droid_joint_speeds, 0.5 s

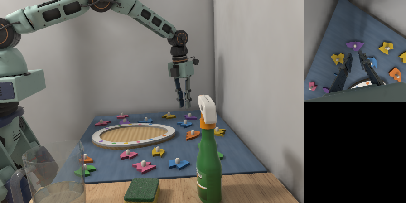R joints -8 68 19 58 -18 52 -20, 674 210 76, 7 8 -99, 71 -70 0, 25. Torso joints 386. Base. Camera 542 -1089 373, -1 98 -21, 100 -1 -6

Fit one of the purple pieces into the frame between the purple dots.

[-0.05, 0.20, 0.04, -0.32, -0.02, 0.11, -0.17, 0.82, 0.000, 0.000, 0.000, 0.000]
